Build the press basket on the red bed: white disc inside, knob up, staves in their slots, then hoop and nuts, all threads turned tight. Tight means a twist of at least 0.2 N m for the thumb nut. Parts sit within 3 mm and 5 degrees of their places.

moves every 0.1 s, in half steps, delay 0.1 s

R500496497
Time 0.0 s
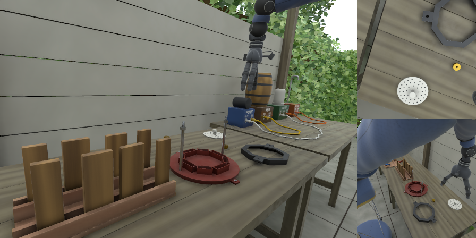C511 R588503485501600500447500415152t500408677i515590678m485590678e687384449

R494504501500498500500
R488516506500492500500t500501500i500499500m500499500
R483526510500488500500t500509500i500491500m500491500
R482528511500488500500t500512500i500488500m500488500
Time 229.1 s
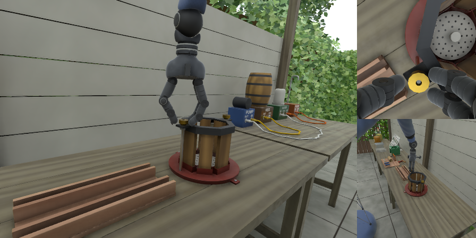C511 R505528390501600501597499525030t500473677i515525678m485526678e595376384

R504496498498406499500e484478485
R504496498498408499500
R504496495499406502500
R505496496499406502500
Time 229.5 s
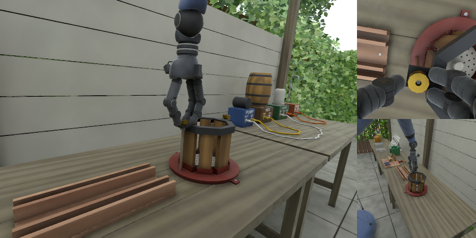C511 R506528389501600500556499583030t500473677i515525678m485526678e591371379

R506496499500406500500t500506500i500496501m500494500
R504498498500406500500e476480479
R503498500500408500500t500506500i500495500m500494500
R503496500500438500500t500506500i500499500m500494500
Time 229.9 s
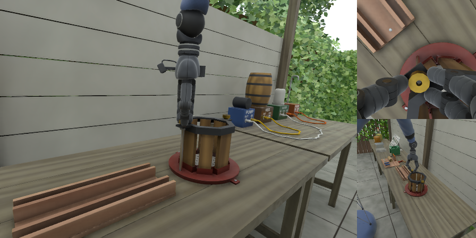C511 R506528390501600500487500599021t500478677i515523679m485520678e587365374

R504496498500476500500t500501499i500499499m500494499
Rt500509496i500492497m500494497
Rt500518492i500484494m500488494
R500496497500504500500t500521491i500481494m500486494
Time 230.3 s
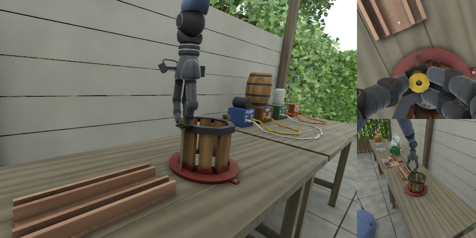C511 R506528390501600500476500597017t500480676i515522678m485517677e587365374

R501494496500534500500t500522490i500481493m500486494
R499494494502574501500t500522490
R498496496502594501500t500525489i500479492m500484494
R498494496500596500500t500527487i500477491m500482493
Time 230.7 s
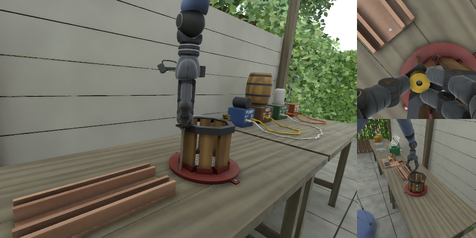C511 R506528390501600500523499597015t500481676i515521678m485516677e590368377

R497494498500596500500
R497494498500596500500e510526523
R498494499500596500500m500482492
R498494499502598501500
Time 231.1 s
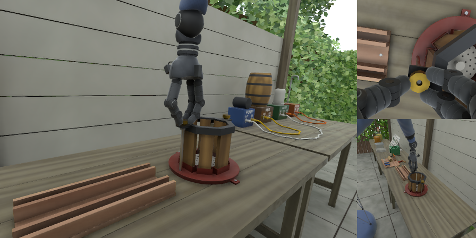C511 R505528389501600500583499556015t500481676i515521678m485516677e593374382

R499494502502596501500
R499494502500598500500
R499494502500598500500
R500494500500598500500
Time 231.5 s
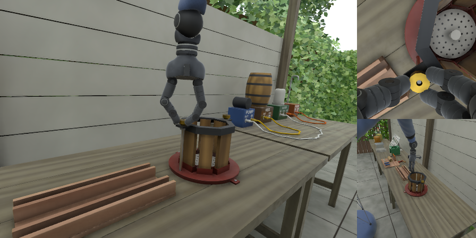C511 R505528390501600500599499485015t500481676i515521678m485516677e597380387

R502494501500598500500
R502494501501596498500e507524518
R502494501501596498500
R503494500502596501500
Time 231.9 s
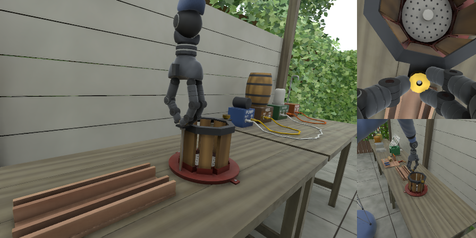C511 R504528391501600500562499422015t500481676i515521678m485516677e599386390

R504494501502598501500
R504494501500596500500
R504494498500596500500
R504494498500598500500e509522512
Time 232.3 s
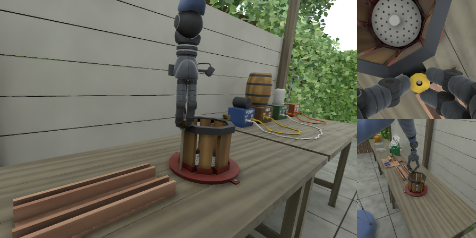C511 R505528391501600500492500400015t500481676i515521678m485516677e603392394

R504492498500596500500
R505492496501592498500t500524488i500478491m500484493
R505494496501592498500t500511496i500490497m500493498
R504494495502592501500t500499500i500501500m500501500
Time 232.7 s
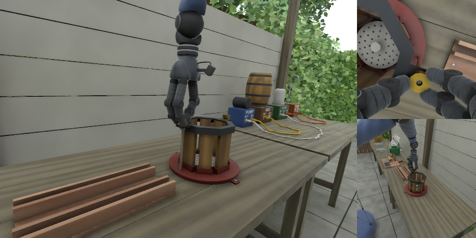C511 R506528392501600500427501431015t500481676i515521678m485516677e605397396

R504492495502574501500t500498500i500502500m500502500
R502494497500540500500t500498500i500503500m500503500
R501496498500494500500t500498499i500503499m500503499
R500498497500446500500t500495500i500505500m500506500
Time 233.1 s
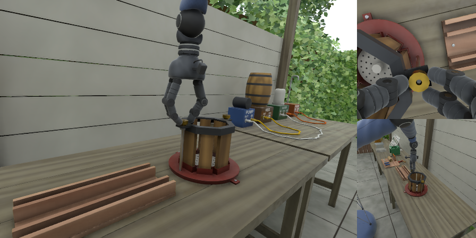C511 R506528391500600500410501455022t500477676i515525678m485519677e606399398

R500498497500416500500i500503500m500506500
R498496499500406500500i500500501
R497496498500406500500i500499500
R498496496501408498500
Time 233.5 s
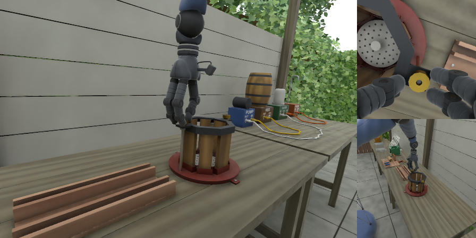C511 R505528391501600500459500409030t500473677i515527679m485525678e604394395

R498496496500406500500
R499496494500406500500
R501498496500406500500e485476486
R501496496500406500500m500501501
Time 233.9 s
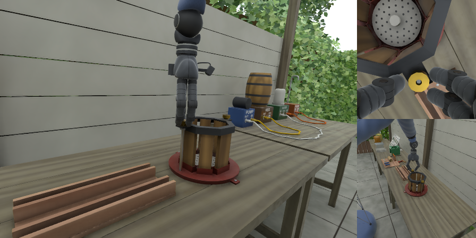C511 R505528391501600500529500404030t500473677i515526678m485525678e601388392

R499496494500406500500
R500496493500406500500
R502498494500406500500
R502496494500406500500
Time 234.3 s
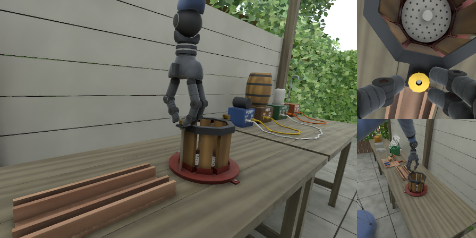C511 R505528390501600500585499448031t500473677i515526678m485526678e598382388

R502496494500406500500
R504496495500406500500
R504496495499406502500t500505500i500495500m500494500e486478485
R504496495499406502500
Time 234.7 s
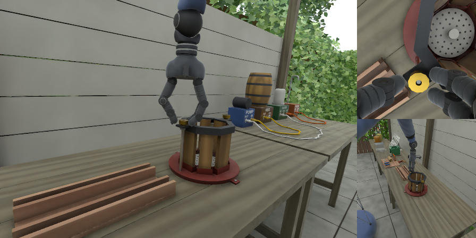C511 R505528390501600500598499518029t500474677i515525678m485525679e595377384

R505496496500414500500t500505500i500495500m500494500
R502496497500448500500t500505500i500499500m500494500
R501496498500482500500t500501500m500494500
Rm500494500
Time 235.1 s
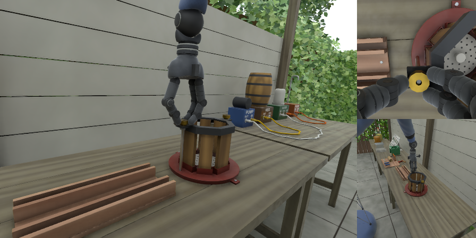C511 R505528390501600500582499557020t500479677i515523679m485518679e593373382

Rt500510496i500491497m500493497
R500498497500506500500t500516494i500488496m500490495
R500498497500538500500t500516493i500489496m500490495
R498496499502572501500t500518493i500487496m500488495
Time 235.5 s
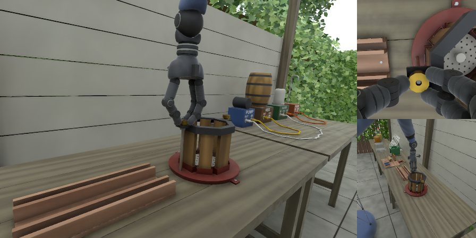C511 R505528390501600500589499546016t500480676i515521678m485516678e593374383

R500496500502586501500t500520491i500485494m500486494
R500496500500590500500t500522490i500483493m500484493
R500496500500590500500t500525488i500480492m500482492
R500494500500584500500t500527487i500479492m500480492
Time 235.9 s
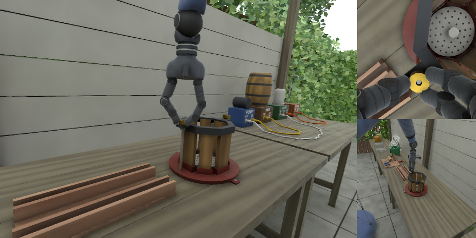C511 R505528390501600500598499480015t500481676i515520677m485516677e597380387

R500494500502570501500
R501496498502554501500
R501494498500546500500
R503494500500544500500
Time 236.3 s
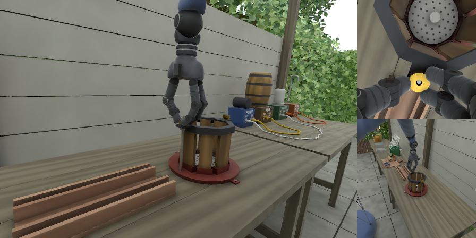C511 R505528390500600500579500438015t500481676i515521678m485515678e599384390

R503496500500544500500e501510506
R503496500500544500500
R501494498501546498500
R503494500500546500500
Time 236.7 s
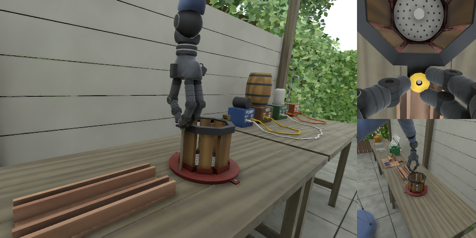C511 R505528391501600500554500416015t500481676i515521678m485516678e599386391

R503496500500546500500
R504496498502548501500
R502496497502548501500
R501496498500544500500
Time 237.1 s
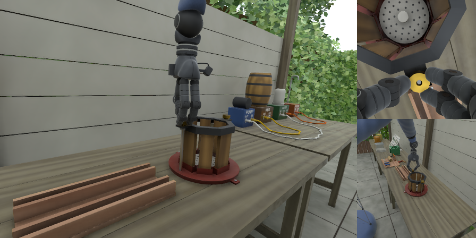C511 R505528391500600500522500402015t500481676i515520677m485518678e602389393

R500496497500528500500m500477490
hold
hold
R500496497500520500500
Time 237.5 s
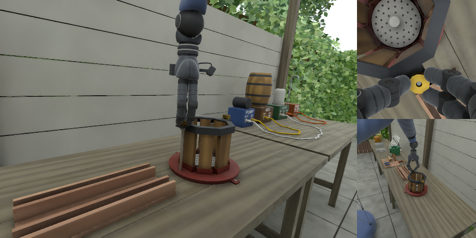C511 R505528391501600500510500401015t500481676i515519677m485519679e602390393

R500498497500540500500
R498498499500546500500
R501498498500544500500
R501498498500528500500
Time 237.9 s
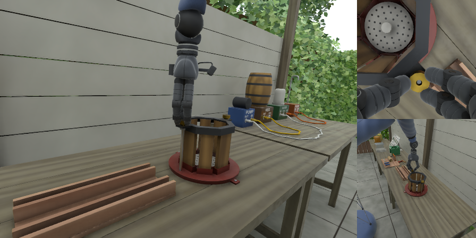C511 R505527391501600500479500402015t500481676i515520678m485516678e603392394

hold
hold
R500498497t500520491i500484494m500484493
Rt500507497i500495498m500494498
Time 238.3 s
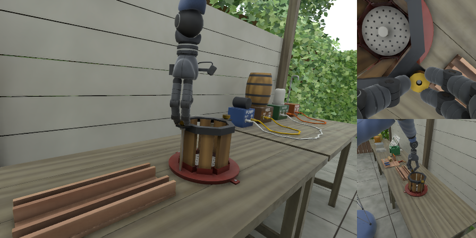C511 R505527391501600500476500403015t500481676i515520678m485516678e603393395

Rt500499500i500501500m500501500
Rt500498500i500502500m500502500
Rt500497500i500503500m500503500
R501494498t500497500i500503500m500504500
R502478497t500492500i500507500m500511500
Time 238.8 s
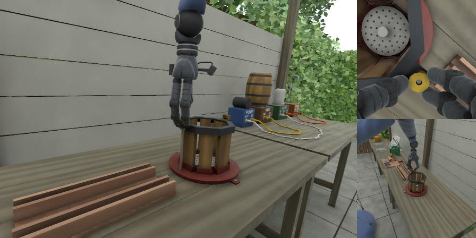C511 R505528391501600500475500403022t500477676i515524678m485519678e603393395

R506462499i500508500m500509500
R520452510i500503500m500506500
R536452525i500499500m500501500
R558468546
